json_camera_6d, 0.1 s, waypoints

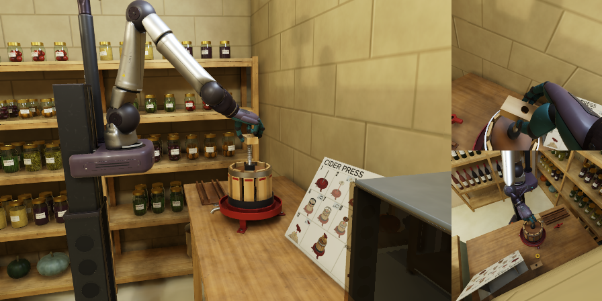R 88 -49 1196, 12 83 54, 96 -23 14, 36, tips 16 20 124, 24 71 126, 6 71 125, -10 42 56, -22 42 51. Base. Camera 515, -3 -98 -20
{"arm": {"position": [0.088, -0.049, 1.196], "rotation": [-0.244, -0.505, 0.828, 0.962, -0.234, 0.141], "gripper": 0.036, "thumb": [0.016, 0.020, 0.124], "index": [0.024, 0.071, 0.126], "middle": [0.006, 0.071, 0.125], "ring": [-0.010, 0.042, 0.056], "little": [-0.022, 0.042, 0.051]}, "base": [0.000, 0.000, 0.000]}

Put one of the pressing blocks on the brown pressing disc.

{"arm": {"position": [0.088, -0.033, 1.198], "rotation": [-0.232, -0.510, 0.828, 0.964, -0.231, 0.128], "gripper": 0.021, "thumb": [0.017, 0.034, 0.122], "index": [0.023, 0.064, 0.124], "middle": [0.006, 0.065, 0.123], "ring": [-0.010, 0.043, 0.056], "little": [-0.021, 0.042, 0.051]}, "base": [0.000, 0.000, 0.000]}
